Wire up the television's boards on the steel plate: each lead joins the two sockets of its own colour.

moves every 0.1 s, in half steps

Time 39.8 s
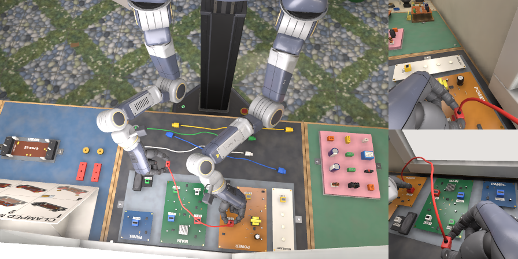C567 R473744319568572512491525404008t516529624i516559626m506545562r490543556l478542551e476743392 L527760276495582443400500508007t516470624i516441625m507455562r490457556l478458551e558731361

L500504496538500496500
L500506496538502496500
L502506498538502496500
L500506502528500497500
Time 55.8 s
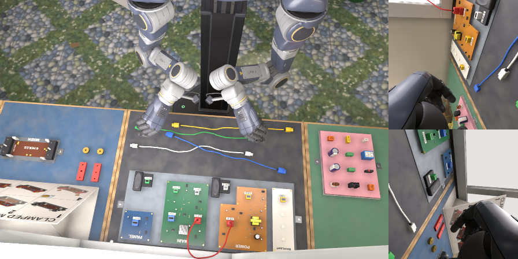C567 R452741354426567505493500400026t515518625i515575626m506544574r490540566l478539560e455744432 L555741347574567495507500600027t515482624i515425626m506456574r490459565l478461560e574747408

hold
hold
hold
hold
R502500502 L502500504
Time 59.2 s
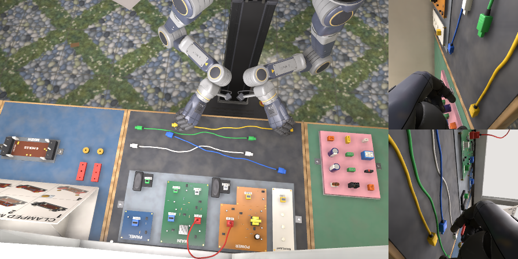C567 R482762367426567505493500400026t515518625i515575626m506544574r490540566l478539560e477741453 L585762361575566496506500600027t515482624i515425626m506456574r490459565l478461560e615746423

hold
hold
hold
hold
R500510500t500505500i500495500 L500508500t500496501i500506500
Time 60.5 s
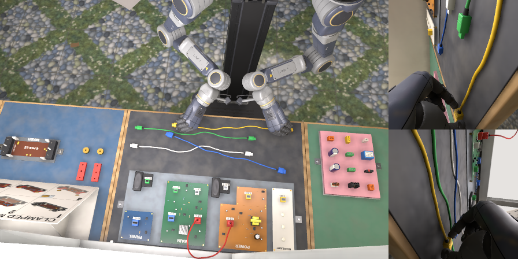C567 R482769367426567505494500400007t515530625i516561626m506544574r490540566l478539560e476740453 L585769361574567495506501600009t515471625i515439626m506456574r490459565l478461560e617746424

R500500502t500505500i501493500 Lt500495500i501507500
Rt500501499i500497499 Lt500495500i501507500
R500500502t501507498i501492497m500500499r500500499l500500499 Lt501497499i501505498
Rt501513496i502487495m500500497r500500497l501500497 Lt501491497i502510496m500500499r500500499l501500499
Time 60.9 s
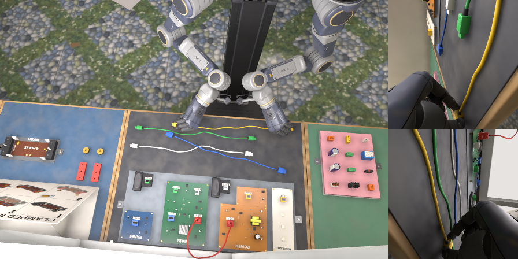C567 R482769367426567505494500400004t515531625i516558626m506544574r490540566l478539559e476740453 L585769361574567495506501600005t515469625i516443627m506456574r490459565l478461560e617746424

Rt502517495i503484494 Lt502485494i503515493m500500497r500500497l501500497
Rm500500497r500500497l501501497 Lt502482494i503515493
Rt502517495i503484494m500500497r500500497l501501497 Li502516494m500500497r500500497l501500497
R500492500m500500497 L500494500m501500497r500500497l501499497
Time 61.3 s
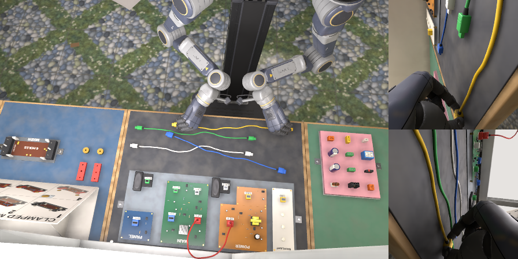C567 R482769367426567505494500400003t515533624i516557626m506544570r490540562l479540556e476740453 L585769361574567495506501600003t515468624i517443625m506456571r490459562l479461557e617746424

R500484500m500500497r500500497l500500498 L500486500m501500497
R502476502 L500476502m500500497r500500497l500500498
R502472502m500500497r500500497l500500498 L502470502m500500497l500500498
R500480502 L502480502m500500497r500499497l500500498
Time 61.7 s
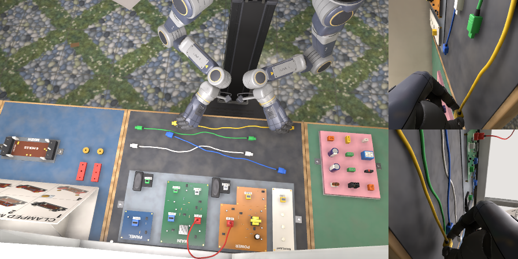C567 R482765367426567505494500400003t515533624i517558626m506544567r491540559l479540553e477740453 L585765360574567495506501600003t515468624i516443626m506456567r490460559l479460554e616746424

L500494502
Rm500500497r499501498l500501499 L500498502m500500497l500499499
hold
Lm500499498r499499499l500499499
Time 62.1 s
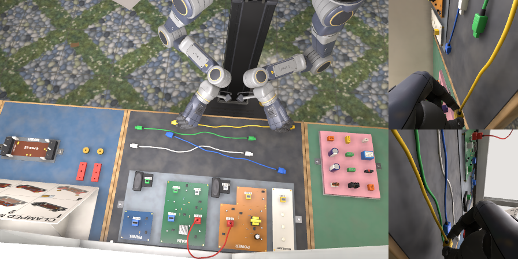C567 R482764367426567505494500400003t515533624i517558626m506544563r490541557l479541552e477741453 L585764361574567495506501600003t515468624i516443626m507456564r490459557l479459552e616746424

R502496500500500498500 L500498500
R504484498502500496500t503516495m500501499r500502499l500501499 L500486496498498502500
R506470495501502490500 L499472492495494507500
R511458489500502482500 L498464484489488513500
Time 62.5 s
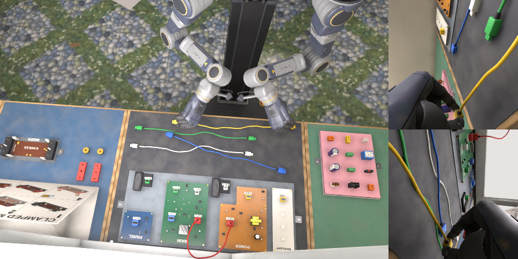C567 R483760366430571506493501400003t516533625i517558626m507545562r490543556l478542551e479741452 L585760359572570496502503600004t515468624i516443626m507455563r490458557l478459551e614746423

R516454480502504476500 L498462476484484518500
R521466474501506470500 L497470472482482520500
R523478472501506466500 L497482470480480520500
R525482471501504466500 L497490470480480520500
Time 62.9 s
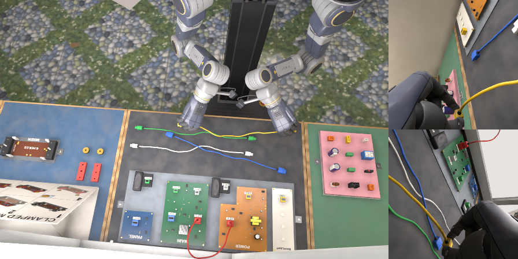C567 R489754359449586509490504401003t516533625i517558626m507545562r490543556l478542551e489745444 L583755352561579495486517598004t515468624i516443626m507455563r490458557l478459551e608747423

R525486471503504466500 L497492470480480520500
R525488469502504464500 L495492468480482522500
R525488469500506464500 L495494470480482522500
R525488469500506464500 L495494470480480522500
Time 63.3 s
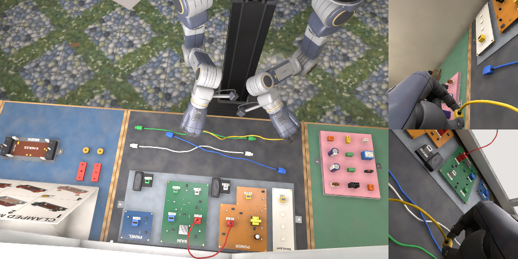C567 R495751352475596512488509401003t516533625i517558626m507545562r490543556l478542551e498747433 L582754345548587491468527591004t515468624i516443626m507455563r490458557l478459551e603747422

R523488472502506464500 L497494470480480522500
R523490472502506464500 L495494470480480520500
R525490469500504464500 L495494472480480520500
R525490469501504466500e526494459 L497492470480480522500
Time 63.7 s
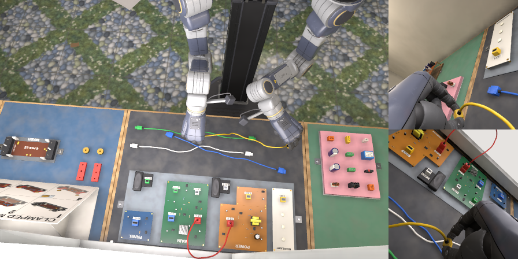C567 R502749345503599513487514402003t516533625i517558626m507545562r490543556l478542551e504747422 L580753338535592484450533580004t515468624i516443626m507455563r490458557l478459551e598747420

R523490472501506466500 L497492470480480522500
R525490471502506464500 L495494472480480522500
R523492472502506464500 L497496472480480520500
R523492472500506464500 L497494470480480520500
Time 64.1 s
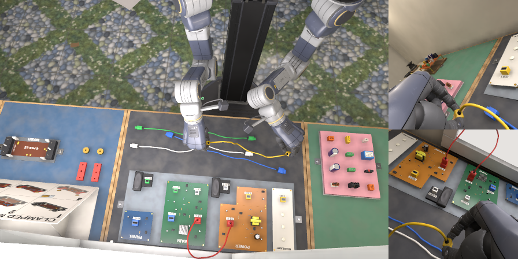C567 R508748339531594514487519403003t516533625i517558626m507545562r490543556l478542551e508745414 L579752330523594474433535565004t515468624i516443626m507455563r490458557l478459551e594747418

R523492470500506464500 L495494470480480522500e471496495
R525492469500506464500 L495494472480480522500
R525492471501506466500 L493496473480482522500
R523492474501504466500 L495496472480480522500
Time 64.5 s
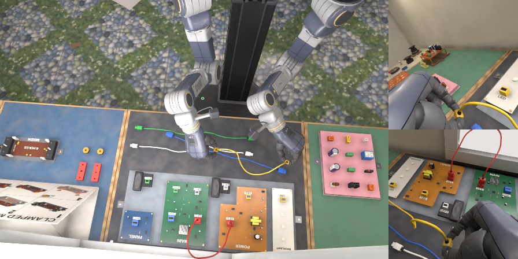C567 R515745331556582513489523403003t516533625i517558626m507545562r490543556l478542551e510743409 L577751323512592462418530549004t515468624i516443626m507455563r490458557l478459551e588746416

R522494476501504468500 L495494472480480522500
R516496482502504478500 L495494472480480520500
R511498489501504486500 L495496470480480520500
R506498495499502492500 L497498468480480522500
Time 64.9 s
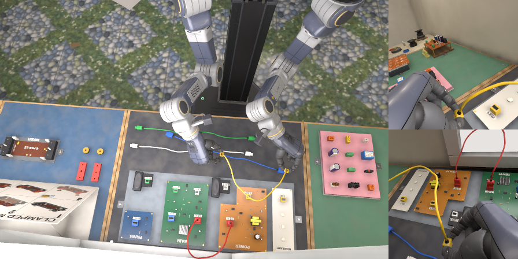C567 R518745327568572512490526404003t516533625i517558626m507545562r490543556l478542551e511742407 L576750315504587450407522531004t515468624i516443626m507455563r490458557l478459551e583745413

L497504466480480522500
L496512456482482522500
L497520448482482520500
L497526446482482520500
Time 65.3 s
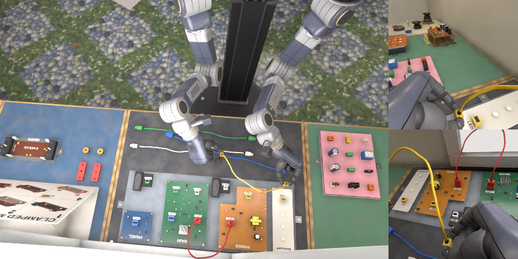C567 R518745327569572512491526404003t516533625i517558626m507545562r490543556l478542551e511742407 L575753304499579438402510514004t515468624i516443626m507455563r490458557l478459551e578742409

L497526448484484518500
L498520462487488513500
L500512476491492509500
L501506490
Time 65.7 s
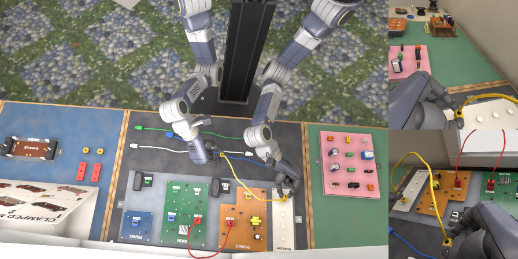C567 R518745327569572512491526404003t516533625i517558626m507545562r490543556l478542551e511742407 L574757296497573432400502506004t515468624i516443626m507455563r490458557l478459551e574740404

hold
Rt503516494
L500498502
hold
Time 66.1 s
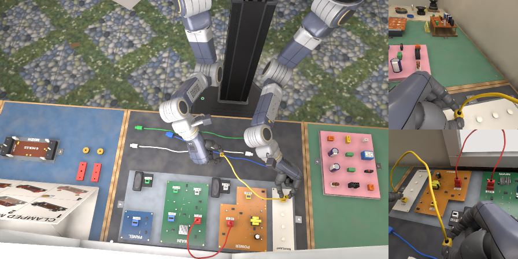C567 R518745327569572512491526404003t517533624i517558626m507545562r490543556l478542551e511742407 L574757296497573432400502506004t515468624i516443626m507455563r490458557l478459551e574740404

hold
hold
hold
hold
L500502500
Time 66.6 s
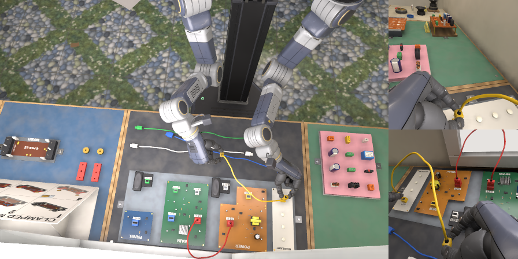C567 R518745327569572512491526404003t517533624i517558626m507545562r490543556l478542551e511742407 L574757296497573432400502506004t515468624i516443626m507455563r490458557l478459551e574740404

L502506498498498500500
L502508498
L500508500500500500500
L500508502504500500500
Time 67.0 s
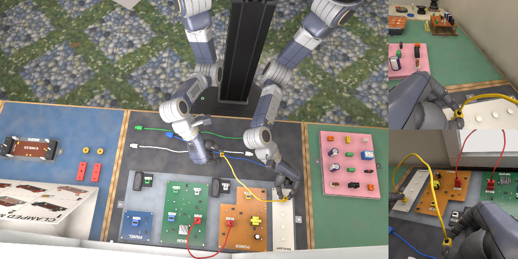C567 R518745327569572512491526404003t517533624i517558626m507545562r490543556l478542551e511742407 L574759295498573431400502505004t515468624i516443626m507455563r490458557l478459551e574740404

L500508502510500501500
L500506498522500500500
L502504496534500499500
L502504496538500498500
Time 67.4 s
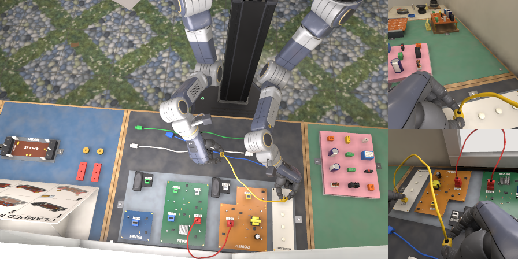C567 R518744328569572512491526404003t517533624i517558626m507545562r490543556l478542551e511742407 L574760295498582443400501505004t516468624i516443626m507455563r490458557l478459551e570737399

L500506498538500498500t501485495i503517493r500499499l500499499
L500506498538500498500
R502498502 L500508500534500499500e473462454
L500508502522500500500
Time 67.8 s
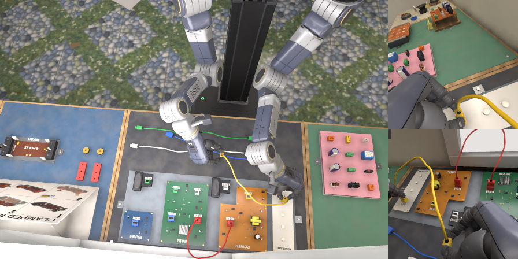C567 R518745327569572512491526404003t517533624i517558626m507545562r490543556l478542551e511742407 L574760295499594466400501505004t516468624i516444626m507455563r490457556l478458550e564729389

hold
hold
L499510508501510494500t501481494i504520491l500500501
L499510508501518490500t502471489i506529485
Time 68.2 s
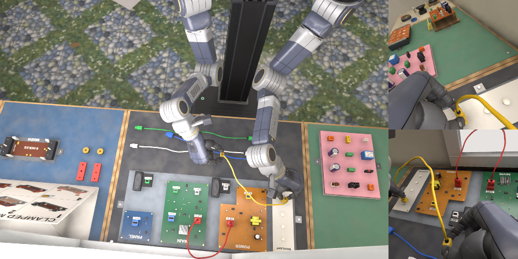C567 R519744327569572512491526404003t517533624i517558626m507545562r490543556l478542551e511742407 L574760295500595469400503508004t517468624i516444625m507455563r490457556l478458551e563729389

L499514508501514492500t502469487i507531483
L499518506502508496500
L499522506504506496500t501469487i507532483l501500500
L499526506504504496500
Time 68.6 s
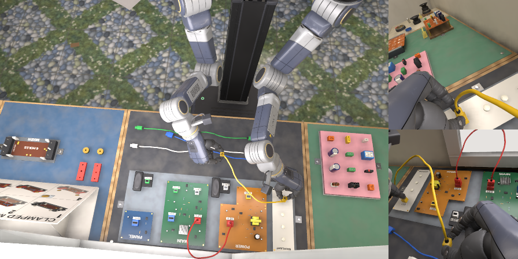C567 R518744328569572512491526404003t517533624i517558626m507545562r490543556l478542551e511742407 L574760295503595468402508516003t518467624i516444625m507455563r490457556l478458551e565731391

L499528506502504496500
L501530506
L500526504504502498500
Rt501516495 L500522504
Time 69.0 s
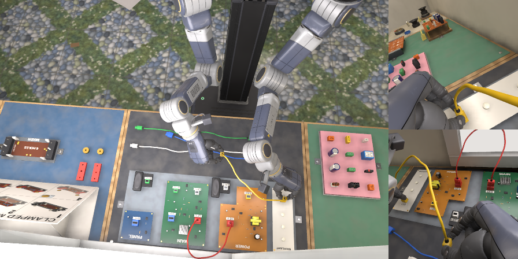C567 R519744328569572512491526404003t517533624i517558626m507545562r490543556l478542551e511742407 L574762295504594467402511518002t518466624i516443626m507455563r490457556l478458551e566732392

L500512504505496506500
L502504504505492510500
L502502504
hold
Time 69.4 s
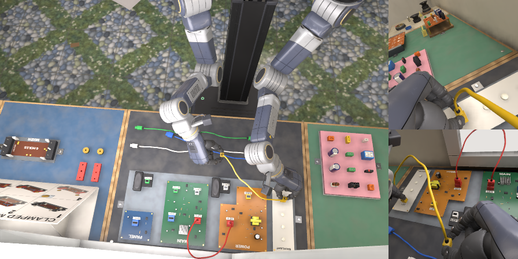C567 R518745327569572512491526404003t517533624i517558626m507545562r490543556l478542551e511742407 L574761295502595468401507515002t517466624i516443626m507455563r490457556l478458551e565731391

Lt502470486i506532483
hold
Lt502476491i505525489
R504500502500506502500 Lt500492498i501509497
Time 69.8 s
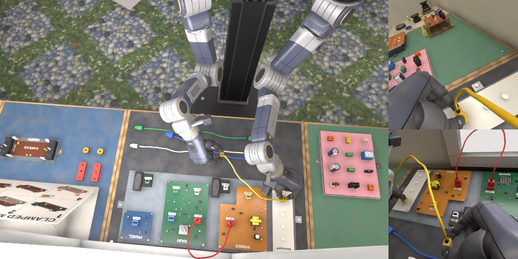C567 R518744327569572512490526404003t517533624i517558626m507545562r490543556l478542551e511742407 L574761295502595468401507515003t517466624i516442626m507455563r490457556l478458551e565731391

R510502499500512502500 L501500506t500501500i500499500
R516502496498520502500 L501494514t500502500i500498500
R522502496496530504500 L505486526t499503500i499497500
R526502495495534507500 L508474541500502502500t499504500i499497500
